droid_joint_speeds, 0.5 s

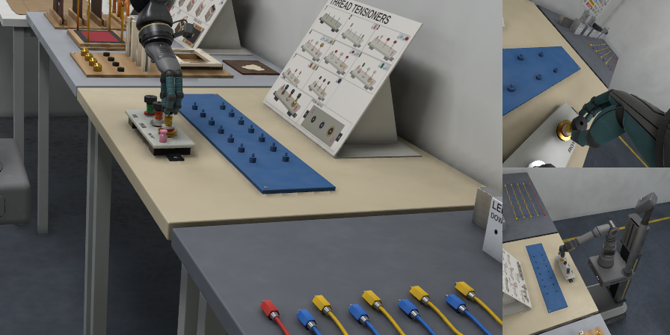R joints 111 -10 112 110 -30 68 101, 426 -69 85, 0 0 -100, 4 -100 0, 26, tips 13 20 105, 21 58 106, 5 58 105. Torso joints 439. Base. Camera 35 -1536 470, 34 89 -31, 94 -33 8

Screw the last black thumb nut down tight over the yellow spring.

[0.11, 1.47, 0.24, 0.53, -1.06, -0.47, -1.35, 0.67, 0.000, 0.000, 0.000, -0.002, -0.001, 0.000, 0.000, 0.000, 0.000, 0.001, 0.000, 0.000, 0.000]
